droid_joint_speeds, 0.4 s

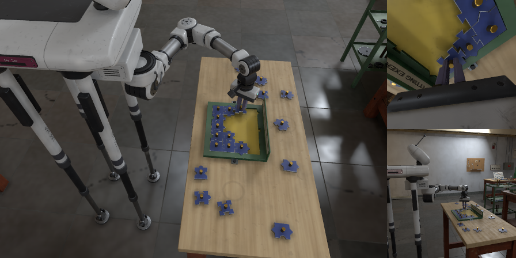R joints -72 94 84 122 83 93 69, 641 77 43, 0 0 -100, -88 48 0, 11. Torso joints 583. Base. Camera 510 -759 916, -6 62 -78, 100 9 0

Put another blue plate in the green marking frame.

[0.00, -0.01, 0.02, 0.00, 0.02, -0.01, -0.01, 1.00, 0.000, 0.000, 0.000, 0.000]
